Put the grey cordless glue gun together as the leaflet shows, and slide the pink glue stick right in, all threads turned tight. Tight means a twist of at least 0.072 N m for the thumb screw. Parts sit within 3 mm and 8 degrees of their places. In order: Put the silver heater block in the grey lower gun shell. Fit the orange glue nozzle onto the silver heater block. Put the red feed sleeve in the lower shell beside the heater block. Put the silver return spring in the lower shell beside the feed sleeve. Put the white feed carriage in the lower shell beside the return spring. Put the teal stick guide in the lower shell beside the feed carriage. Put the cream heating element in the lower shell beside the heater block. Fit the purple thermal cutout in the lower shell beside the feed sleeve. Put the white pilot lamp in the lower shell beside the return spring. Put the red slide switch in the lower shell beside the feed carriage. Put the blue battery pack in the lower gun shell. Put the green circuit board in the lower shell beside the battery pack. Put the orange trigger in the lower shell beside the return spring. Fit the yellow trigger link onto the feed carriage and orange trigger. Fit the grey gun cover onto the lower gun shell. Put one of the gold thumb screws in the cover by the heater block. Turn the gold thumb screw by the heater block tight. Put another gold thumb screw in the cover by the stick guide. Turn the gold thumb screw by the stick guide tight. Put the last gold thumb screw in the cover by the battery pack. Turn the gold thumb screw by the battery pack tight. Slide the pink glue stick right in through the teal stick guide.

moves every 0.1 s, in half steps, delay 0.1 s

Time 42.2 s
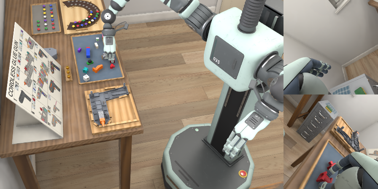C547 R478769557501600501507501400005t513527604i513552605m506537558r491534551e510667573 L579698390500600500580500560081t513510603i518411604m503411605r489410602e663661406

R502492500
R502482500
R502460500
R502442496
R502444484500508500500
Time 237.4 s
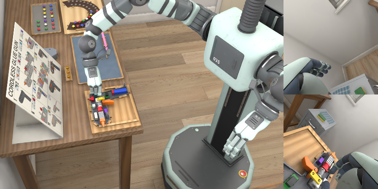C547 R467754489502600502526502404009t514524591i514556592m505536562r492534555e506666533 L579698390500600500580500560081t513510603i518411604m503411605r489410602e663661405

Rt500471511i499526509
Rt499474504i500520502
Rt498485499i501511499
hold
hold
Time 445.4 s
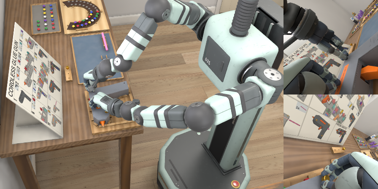C547 R459758496500600500434500575003t511531604i521546606m504546604r492536547e522664503 L467759474458586530569552449000t511460602i518459605m503458605r489458602e554697411

R496500500500586500500
R494500502498588500500t509524488m499490495
R494500502498586500500
R496500500498586500500e486606490 L502522500
R496500500498584500500
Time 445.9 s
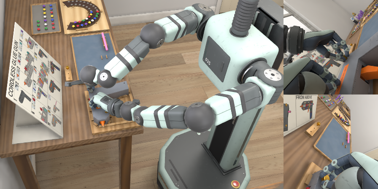C547 R459758495499600500506500600000t511532604i523542604m504547604r492536547e519686495 L467759474458585530569552450000t511460602i518459605m503458605r489458602e554697411

R498500504498584498500t504522489i495493496
R500500506498580498500t503523489i494492496m501488494e458554550
R500498508500564498500e460528546
R502498508500546498500e474516538
R504500510500524498500e486510522
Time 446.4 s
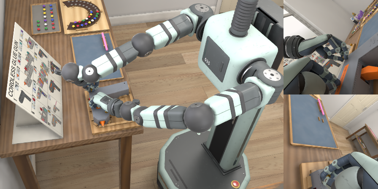C547 R458758494498600500566501575000t514537602i522543605m505549605r492536547e511702502 L467759474458585530569552450000t511460602i518459605m503458605r489458602e554697411

R506500510
Ri495488495
hold
R504498504500500500500
hold
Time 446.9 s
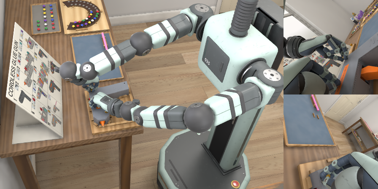C547 R458758494498600500571501571000t514536602i523543605m506549605r492536547e509702504 L467759474458585530569552450000t511460602i518459605m503458605r489458602e554697411

hold
hold
R504500504500500500500
hold
hold
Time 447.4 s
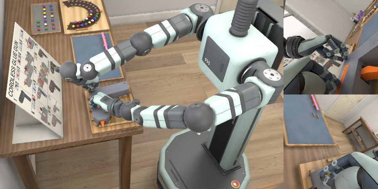C547 R458758494497600500571502570000t514537602i523544606m506549605r492536547e510703504 L467759474458586530569552449000t511460602i518459605m503458605r489458602e554697411

Li499505498
Rm499486493
Rt501514493i495490495m499489495r500499501
Rt499500499i497500498m499499498r500499504
Rt498488502i497509500m500506500r500497506
Rt498485502i498512500m500508500r500498506
R502498504t498486502i498511500m501510501r500499505
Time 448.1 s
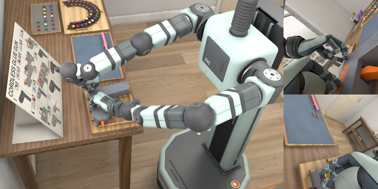C547 R458758494497600500571502570005t513531603i522549605m505549604r492534552e510703504 L467759474458586530569552450000t511460602i518459605m503458605r489458602e554697411

Rt499493501i498510500m501510501
Rt500498500i497506500m501509501
R502500504500498498500i497502500m500502501
R502502504500478496500i499498500m500498500e504476488
R504502508500454496500i501497500m500496500 L502522498
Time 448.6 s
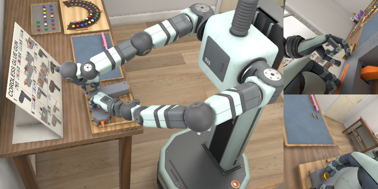C547 R458758494498600500570501571025t513522604i519560605m506560605r492534556e509703504 L467759474458586530569552450000t511460602i518459605m503458605r489458602e554697411

R506500506500424498500i501497500
R504500504500402500500
R502500500500396500500
R502500500502432500500
R500502502502472500500
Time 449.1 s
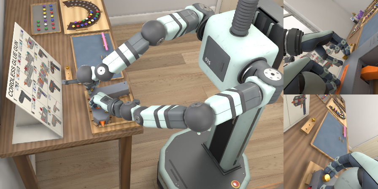C547 R459757495500600499504501600022t513522604i520557605m506556605r492534556e520683495 L467759474458585530569552449000t511460602i518459605m503458605r489458602e554697411

hold
hold
R500500502
hold
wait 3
Re494514502
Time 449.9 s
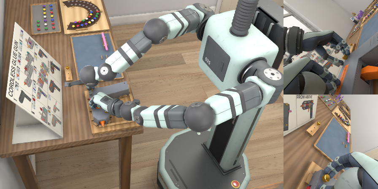C547 R459758495500600500499500600022t513522604i520557605m506556605r492534556e522680494 L467759474458585530569552449000t511460602i518459605m503458605r489458602e554697411

hold
Re490524502
Re490526502
Re490532502
Re492532500
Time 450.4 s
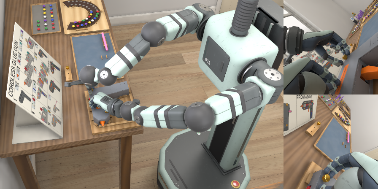C547 R459757495500600500499500600022t513522604i520557605m506556605r492534556e520684495 L467759474458585530569552449000t511460602i518459605m503458605r489458602e554697411

R500502504500494500500e490530502
R500500508500474500500
R500500510500450500500
R498496508500424500500
R498498502500406500500
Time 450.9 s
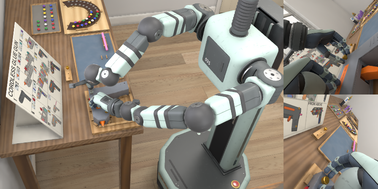C547 R459758496500600500474500597022t513522604i520557605m506556605r492534556e517682498 L467759474458585530569552449000t511460602i518459605m503458605r489458602e554697411

R500498498498394502500
R500500498498390502500
R500500500500388500500
R500500502500388500500
R498500502500388500500
